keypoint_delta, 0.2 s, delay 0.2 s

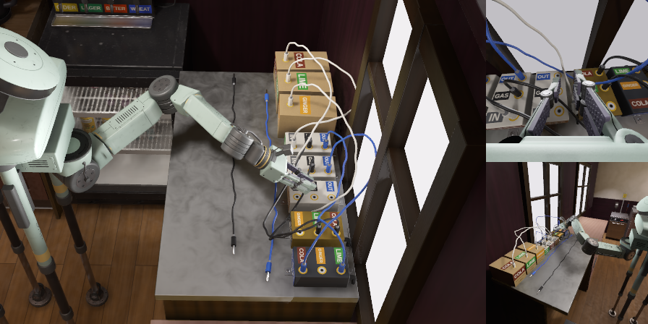R 217 1288 1091, 83 55 -9, -10 -1 -100, 22. Base. Camera 1433, 2 74 67, 100 -3 0

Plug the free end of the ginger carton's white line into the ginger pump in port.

R553504472481515541498516541 B500500500
